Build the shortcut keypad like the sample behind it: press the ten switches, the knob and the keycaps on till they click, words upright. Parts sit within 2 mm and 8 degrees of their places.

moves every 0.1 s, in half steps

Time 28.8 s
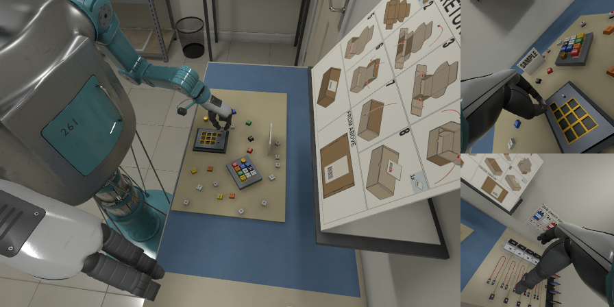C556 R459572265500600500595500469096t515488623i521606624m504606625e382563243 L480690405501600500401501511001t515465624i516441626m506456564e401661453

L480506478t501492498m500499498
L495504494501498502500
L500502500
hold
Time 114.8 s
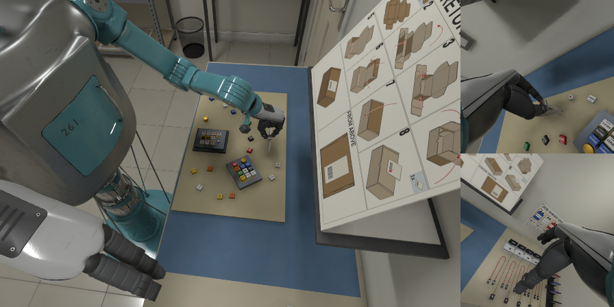C556 R459572265500600500595500469096t515488623i521606624m504606625e382563243 L517672384501600499403500475002t516465624i516441626m507455563e447649430

L370516540501524502500
L367528539501524502500
L370536540501524502500e413516594
L370542540501524502500e409502596
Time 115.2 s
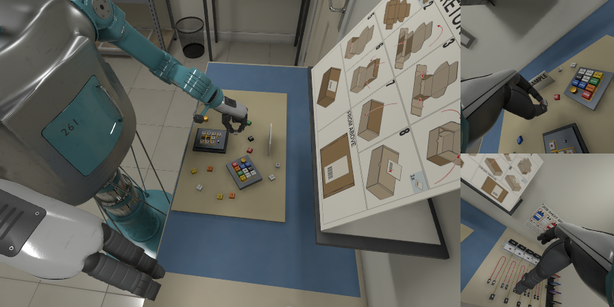C556 R459572265500600500595500469096t515488623i521606624m504606625e382563243 L490677392501600500400501492002t516465624i516441626m507455562e430656449

L377546536501522502500e408490593
L389550533501520502500
L412550526501516502500
L442546518499510503500
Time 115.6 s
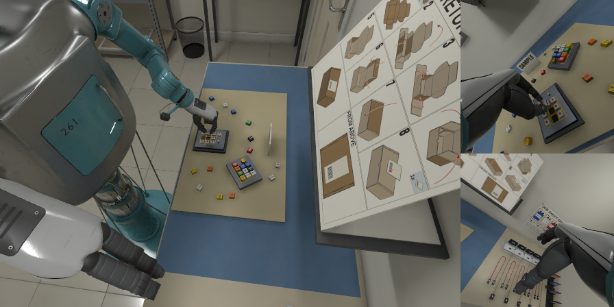C556 R459572265500600500595500469096t515488623i521606624m504606625e382563243 L467686399501600500400501506002t516465624i516441626m507455562e412652466

L470534508499506503500
hold
L498504501
L500500500
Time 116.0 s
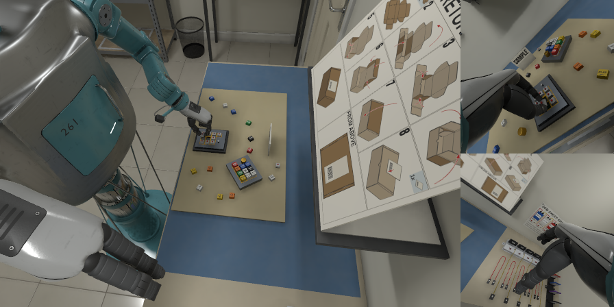C556 R459572265500600500595500469096t515488623i521606624m504606625e382563243 L463691400500600500400500509002t516465624i516441626m507455562e408651469

hold
L500504500500488500500
L499512503500468500500
L497516504500466500500
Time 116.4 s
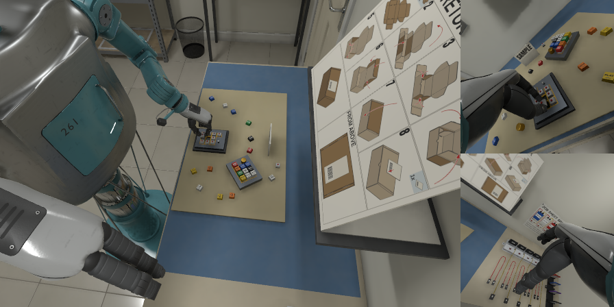C556 R459572265500600500595500469096t515488623i521606624m504606625e382563243 L463692401500600500400500495002t516465624i516441626m507455562e406654466

L498516501500480500500
L500510500
hold
hold
hold
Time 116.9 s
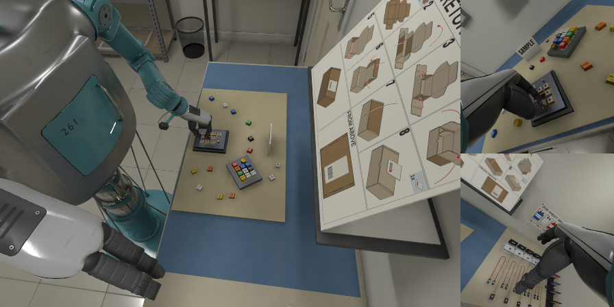C556 R459572265500600500595500469096t515488623i521606624m504606625e382563243 L463694401500600500400500490002t516465624i516441626m507455562e404656463

L500502500t500496499i500505499
Lt499500500i500501500
L500502500t500501500i500499500
L500502500t500502500i500499500
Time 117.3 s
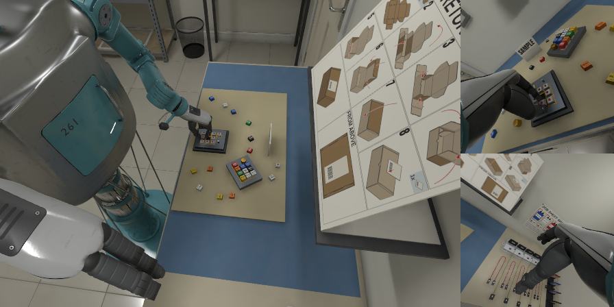C556 R459572265500600500595500469096t515488623i521606624m504606625e382563243 L463694401500600500400500490004t515467624i516440626m507455562e404656463

Lt500502500i500498500
L500498500t500503500i500497500
L500488500t500503500i500497499
L501478497t500501500m500500502
